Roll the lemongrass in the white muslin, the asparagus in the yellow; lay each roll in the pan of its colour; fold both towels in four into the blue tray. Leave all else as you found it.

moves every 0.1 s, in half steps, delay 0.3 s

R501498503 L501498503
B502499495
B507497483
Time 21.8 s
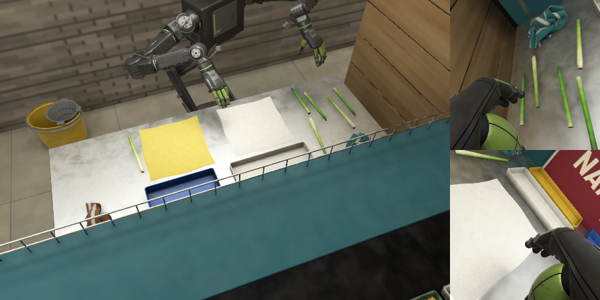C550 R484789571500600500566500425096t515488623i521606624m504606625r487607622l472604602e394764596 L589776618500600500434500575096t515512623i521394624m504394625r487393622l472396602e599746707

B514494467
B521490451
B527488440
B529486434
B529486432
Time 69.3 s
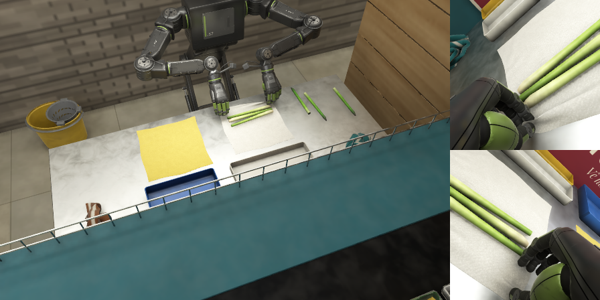C550 R488818580502600494532494405033t515523625i521570626m504571625r487571622l473574610e402768598 L542820596500600499468500595000t516455622i520442626m504447624r488449622l473448609e598764664

hold
R503500499
R504502497502500501500
R505504498504500502500
R505504496
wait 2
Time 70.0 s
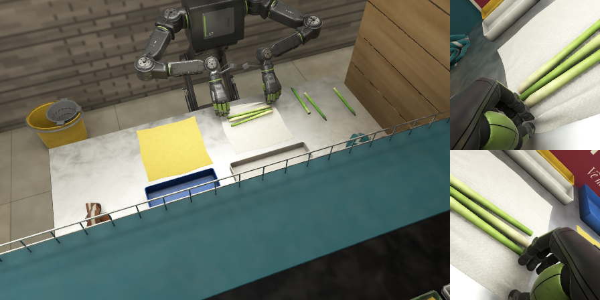C550 R488819579501600495532495405035t515522625i521572626m504572625r487573622l473575610e403768598 L542820596500600499468501595000t516455622i520442626m504447624r488449622l473448609e598764664

R501498503
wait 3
R499500502
R499504502
R499506502
R499506502
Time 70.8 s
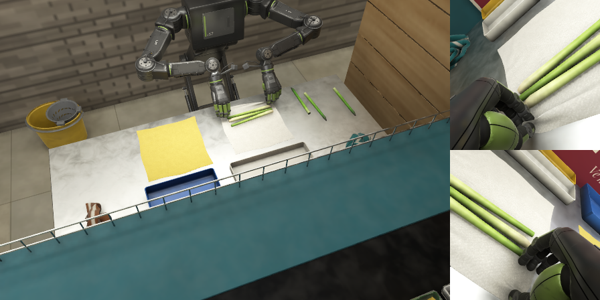C550 R489819579501600496532496405035t515522625i521572626m504572625r487573622l473575610e404768597 L542820596500600499468501595000t516455622i520442626m504447624r488449622l473448609e598764664

R499508502
hold
Rt501500500
hold
R499508502
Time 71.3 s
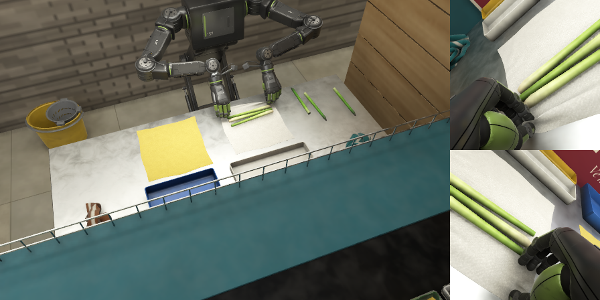C550 R489820579501600496532496405035t514522625i521572626m504572625r487573622l473575610e404769598 L542820596500600499468501595000t516455622i520442626m504447624r488449622l473448609e598764664

Rt502500500
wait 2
Rt502500500
hold
Rt501504499i500496499m500499499r500493500l500493500
Rt502512498i499492498m500496499
Rt502520496i499489498m500495499
Rt502520495i500491498m500495499
Rt502517495i500491498m500494499r500497500l500497500 L499500502
R499504502t500506499i500495499r500496500l500495500
R499506502t499497502i500499500r500495500
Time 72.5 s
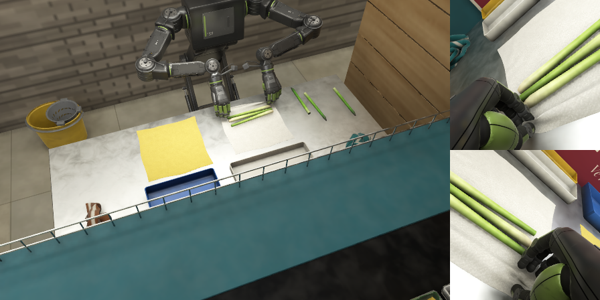C550 R489821579501600496532496405014t516536621i520562624m504568624r487566622l472568610e404769598 L542820596500600499468500595000t516455622i520442626m504447624r488449622l473448609e598764664

Rt499494503i500500501m500499501r500496500l500496499
R498508504t499493502i500501501r500497500l500497500
Rt499493502i500502501r500497500l500497500
Ri500503501r500499500l500499500
Rt500492503i500505502m500502502r500503500l500503500
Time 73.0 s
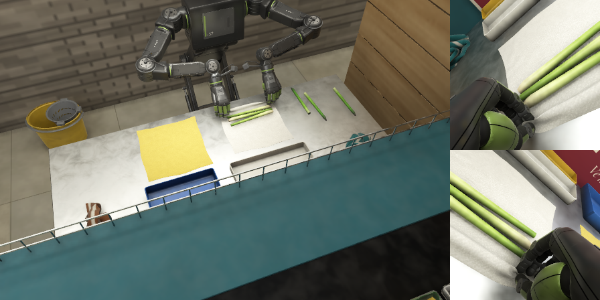C550 R489821578501600495532495405003t516541621i521557623m504562623r487560622l472562609e404769598 L542820596500600499468501595000t516455622i520442626m504447624r488449622l473448609e598764664

Rt499490504i500506502r500505500l500506500
Rt499489504i501506502
R498510504t500497501i501500500m500500501r500496500l500496500
Rt501507498i500493498m500497499
R497508505t502515494i499489496m500495498
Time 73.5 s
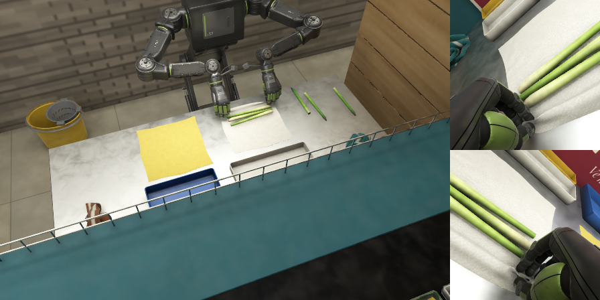C550 R489821578501600495532495405009t515538622i521560625m504562625r487561622l472564609e404769598 L542820596500600499468501595000t516455622i520442626m504447624r488449622l473448609e598764664

Rt502513496i499492498
R498506504t502514494i499492497m500496499r500499500l500499500
Rt502516493i500490497m500496499
R497508501t502517492r500499500l500498500
Ri500489496m500496499r500498500
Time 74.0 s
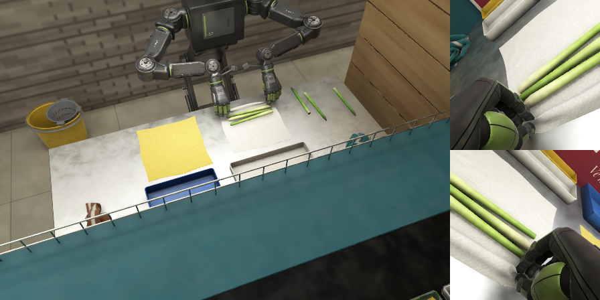C550 R489821578501600495532495405000t516543621i521557624m504559623r487557622l472560609e404769598 L542820596500600499468500595000t516455622i520442626m504447624r488449622l473448609e598764664

R498508504t502518492i499489496m500495499l501498500
hold
Ri499488496r500499500
Rt502518491m500495498r500499500l500499500
Rt502519491r500499500
Ri499487495r500499500l500499500
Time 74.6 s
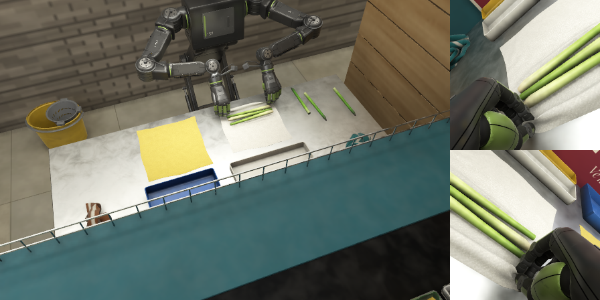C550 R489821578502600495532495405000t516544622i521556624m504557624r487554622l473556609e404769598 L542820596500600499468501595000t516455622i520442626m504447624r488449622l473448609e598764664

hold
Rm501495498r500499500l500499500
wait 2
R499504502504500502500 L499498502
R497500501 L500494500
R497496501504500500500 L500488500
R498490499504502500500 L500484500
R501484498504502502500i499486495m500495498 L498482499
R501480498504500502500 L501482498501500498500
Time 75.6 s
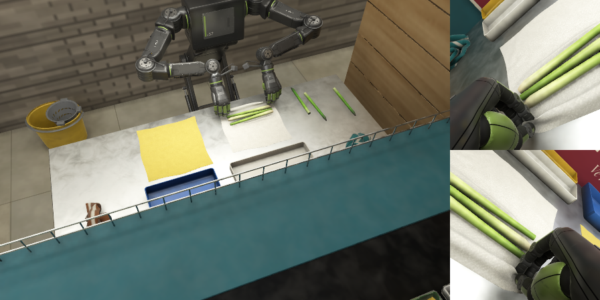C550 R489821578501600497532496405000t516544622i521557624m504556624r487553622l473555609e404769598 L542820596500600500468500595000t516455622i520442626m504447624r488449622l473448609e598764664

R501478498t503519491 L501482498
R500480496502500501500r500499500l500499500 L500482496
R501482494502500501500t503520491i499486494 L501480494
R502482492502500501500m500494498 L501480494
R502482492i499485494 L503482495
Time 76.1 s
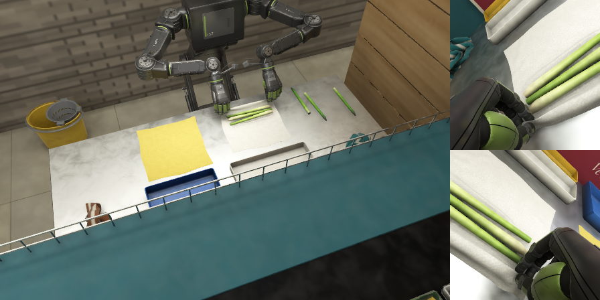C550 R489816577500600500532500405000t515544622i521557625m504556624r487553622l472555609e404766597 L542816595500600500468500595000t516455622i520442626m504447624r488449622l473448609e598762663

R502482492 L504484493
R502482492r500499500l500499500 L504484493
R502484492t503520490i499484494 L502482492
R504484493m501495498 L502484492
R503486495 L501486494
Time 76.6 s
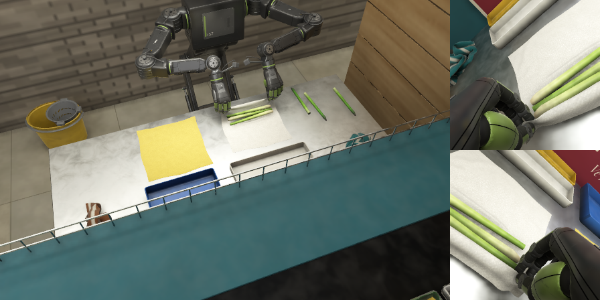C550 R490812575500600501532501405000t515545622i521557625m504555624r487552622l472554609e405764596 L543812593500600500468500595000t516455622i520442626m504447624r488449622l473448609e598760663

R500488496 L502488496
R499492497m500495498 L501490498
R500494500 L500494500
Rr500499500
hold
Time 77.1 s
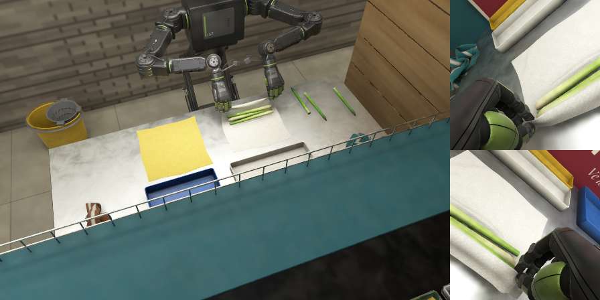C550 R491809573500600501532501405000t515545622i522556625m504554624r487551622l472553609e405762596 L544808591500600500468500595000t516455622i520442626m504447624r488449622l473448609e597758662

hold
R502498496502500501500 L502498496504500502500
R503498490506500501500 L505498491505500503500
R506498485510500503500 L506498485508500502500
R506498480510500503500 L507500481512500504500
R508498477512500504500 L508500477513500505500
